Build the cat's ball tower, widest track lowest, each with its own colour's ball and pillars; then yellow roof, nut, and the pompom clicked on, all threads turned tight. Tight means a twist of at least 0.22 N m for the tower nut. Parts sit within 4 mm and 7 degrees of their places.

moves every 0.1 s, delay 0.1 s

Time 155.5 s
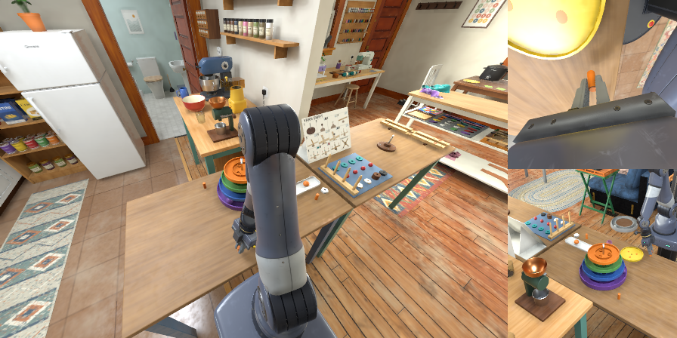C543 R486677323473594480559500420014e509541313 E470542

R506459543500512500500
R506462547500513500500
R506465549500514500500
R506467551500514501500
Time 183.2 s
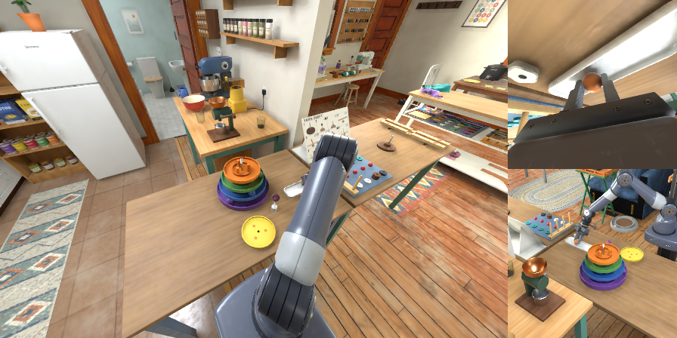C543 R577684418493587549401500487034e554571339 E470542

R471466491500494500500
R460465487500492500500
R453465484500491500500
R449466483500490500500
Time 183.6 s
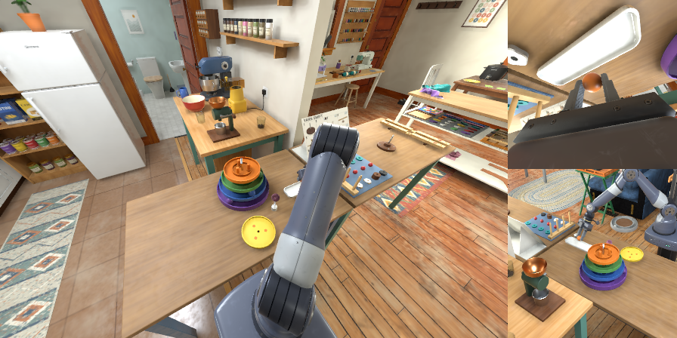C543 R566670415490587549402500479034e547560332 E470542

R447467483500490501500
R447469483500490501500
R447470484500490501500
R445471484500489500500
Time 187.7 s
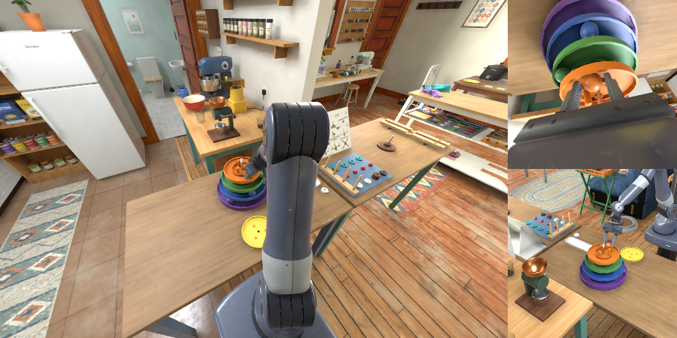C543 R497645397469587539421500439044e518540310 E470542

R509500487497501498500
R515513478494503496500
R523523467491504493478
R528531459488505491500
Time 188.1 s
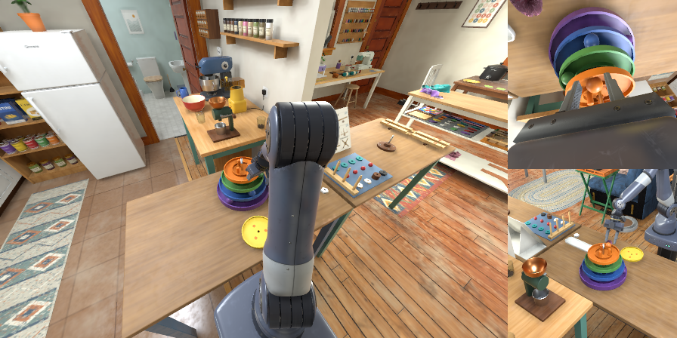C543 R501645391473589536420500440044e519538306 E470542

R530535454486506490500
R530537452485506490500
R529537452485505491500
R527536455485505492500
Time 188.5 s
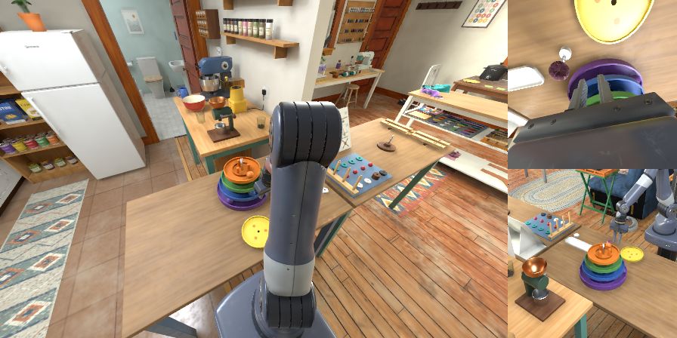C543 R514660372488597520415500447022e520538307 E470542

R523534461487504493500
R516528473491503495500
R509520485495502497500
R504510494
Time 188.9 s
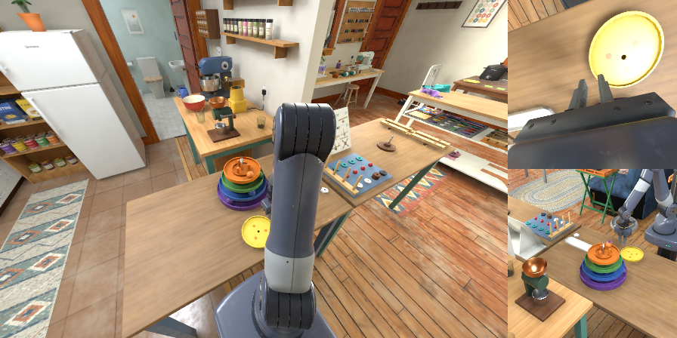C543 R523674356498600502412499453022e522542315 E470542

hold
R500500500
hold
hold
R499505501
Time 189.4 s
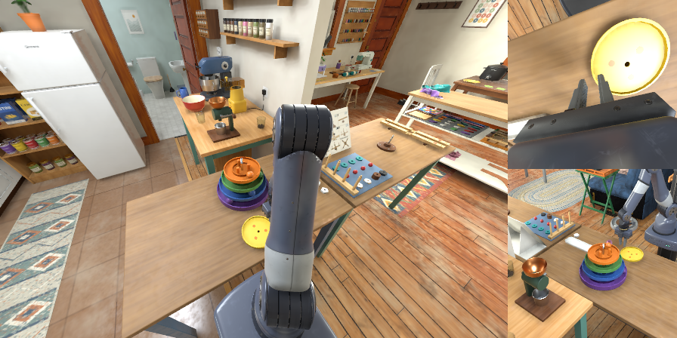C543 R524677354500600500412500453022e522543317 E470542

R498512501
R498517501
R499519501
R499516500
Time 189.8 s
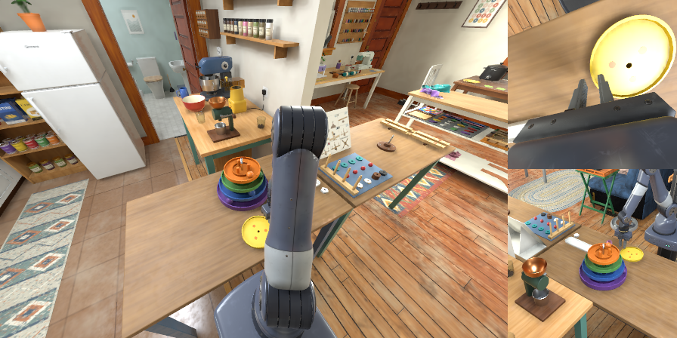C543 R524682355500600500412500453022e522546322 E470542

R500511500
R500505500
hold
hold
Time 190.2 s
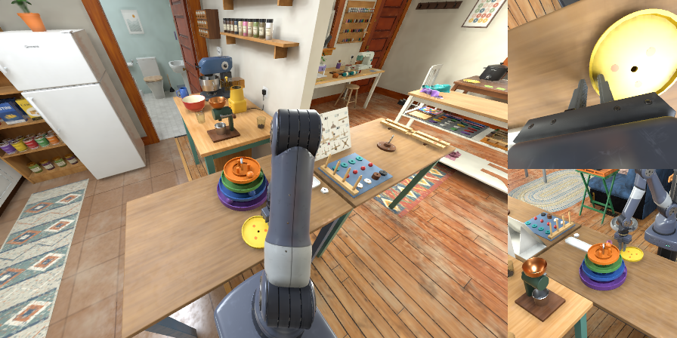C543 R524687355500600500412500453022e522549327 E470542

R500499499500500500478
hold
hold
hold
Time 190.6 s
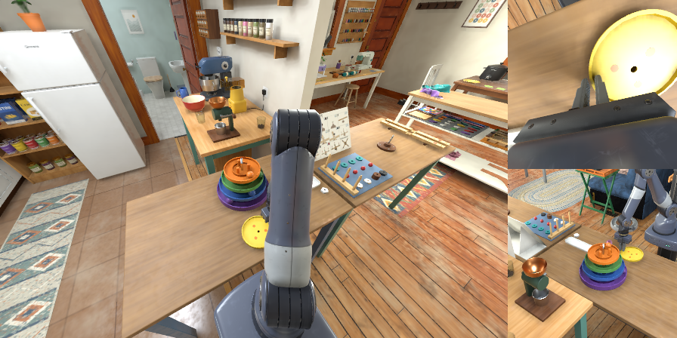C543 R523687355500600500412500453008e522549327 E470542

hold
hold
R500491500
R500481501
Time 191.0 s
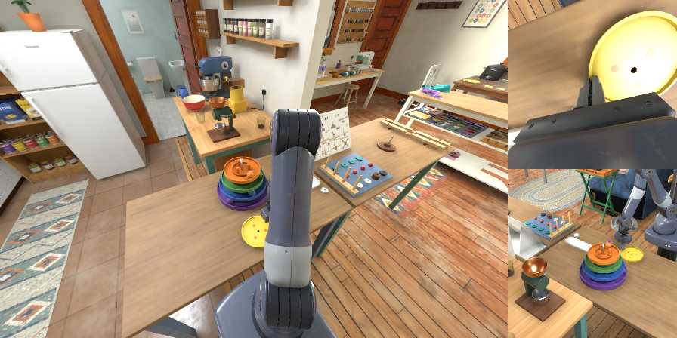C543 R523687355500600500412500453003e522549327 E470542

R500468503
R499458506
R496453511499501500500
R495452517
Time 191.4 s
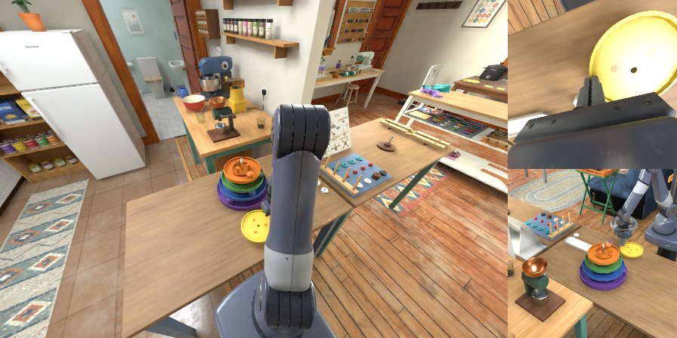C543 R523674357500600500412500453003e521542315 E470542

R494453523499501500500
R493455525499502500500
R491457528
R491459530500502500500
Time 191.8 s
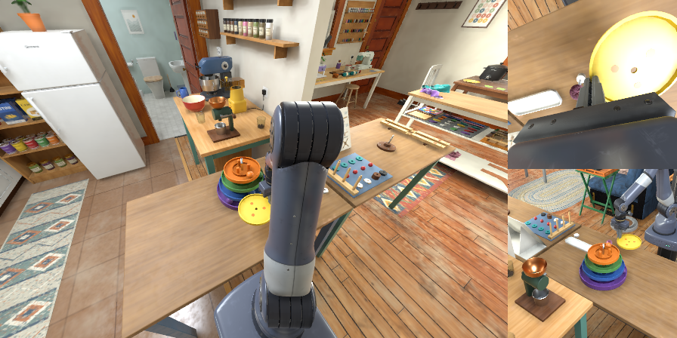C543 R521654365500600499411500455003e520537305 E470542

R491462533500503500500
R490463536500503500500
R489467538500503500500
R488470540500503500500
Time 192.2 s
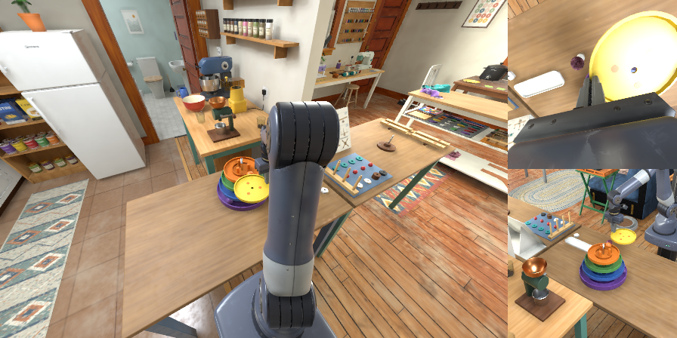C543 R517636380501600499409500459003e519538307 E470542

R487474542500504500500
R486478545500504500500
R486485546501505501500
R485491547502505501500
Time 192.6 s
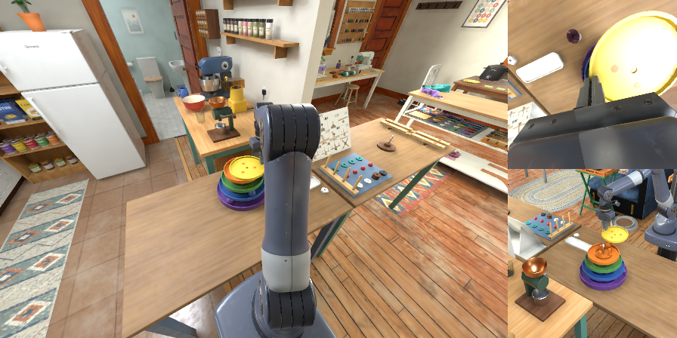C543 R511625398501600498407500464003e516544318 E470542

R488499539502504501500
R491506530501503500500
R495509516501502500500
R498509505
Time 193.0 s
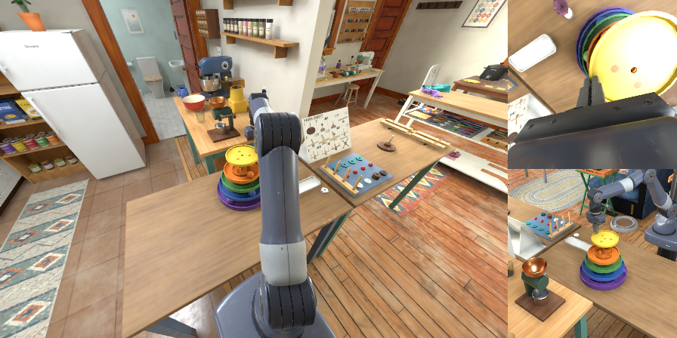C543 R506624415500600499405500470003e514554332 E470542

R500505500
hold
R500499499500500501500
hold
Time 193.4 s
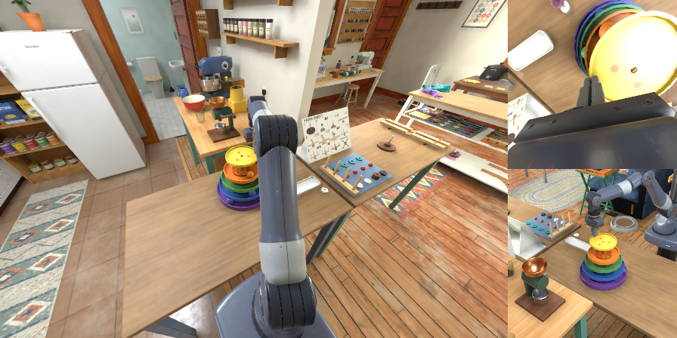C543 R505627416501600500404501470003e513555334 E470542

hold
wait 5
R500499498
hold
hold
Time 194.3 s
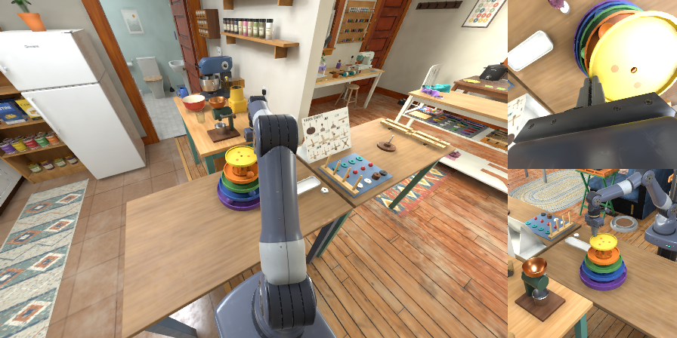C543 R505627416500600500404500470003e513555333 E470542

hold
R500500499500499500500
R499502499500498500500
R499504499
R500504499
R500504499
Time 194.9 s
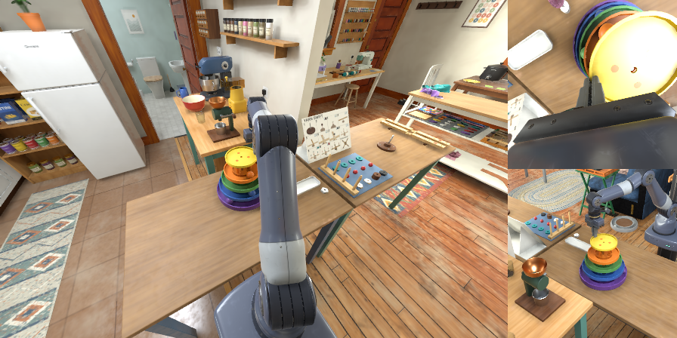C543 R504628416500600500405500469003e513555334 E470542

R500504499
R501503499
hold
hold
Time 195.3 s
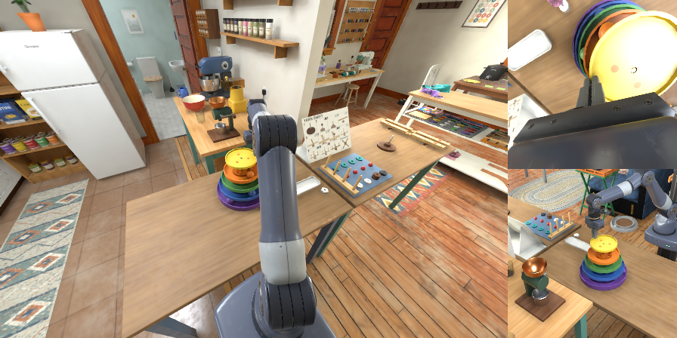C543 R504630416500600500405500469003e513556334 E470542

hold
R500505499
R500511499
R500513499
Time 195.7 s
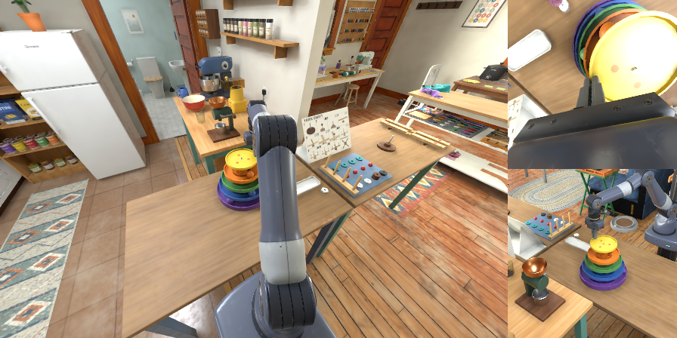C543 R505632416500600500405500469003e513556334 E470542

R500511499
R500509499
R500507499
R501503499
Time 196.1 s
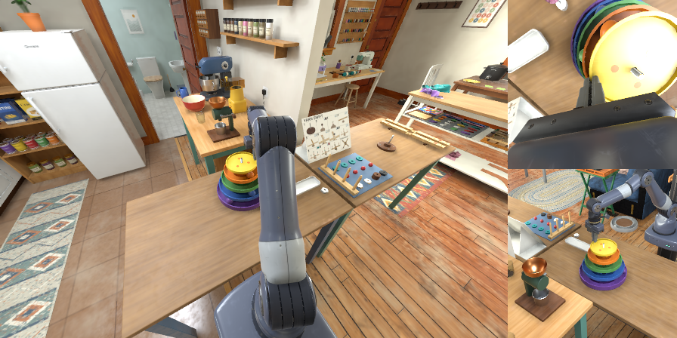C543 R504637416500600500405500469003e513557335 E470542

hold
R501499499
hold
R500500499500499500514
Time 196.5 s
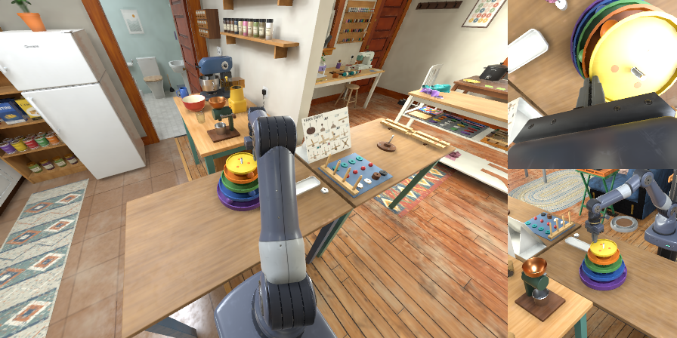C543 R505638416500600500405500469003e513557335 E470542

hold
R500499499500500500500
hold
hold
hold
